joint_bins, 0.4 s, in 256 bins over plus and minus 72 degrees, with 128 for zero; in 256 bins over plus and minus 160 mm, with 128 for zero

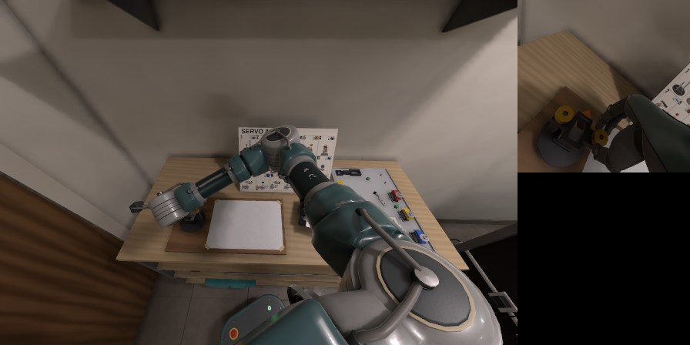R joints 76 18 -103 103 40 -95 120, 505 19 124, 0 1 -100, 87 -48 -1, 18, tips 15 29 123, 24 63 125, 6 63 125, -10 43 56, -22 42 51. Torso joints 786. Base. Head -29 50. Camera 121 -39 702, 56 -31 -77, -49 -87 0

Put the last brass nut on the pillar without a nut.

126 125 131 124 131 120 137 10 128 128 128 128 128 128 128 128 128 128 128 128 128 128 128 128 128 128 128 128 128
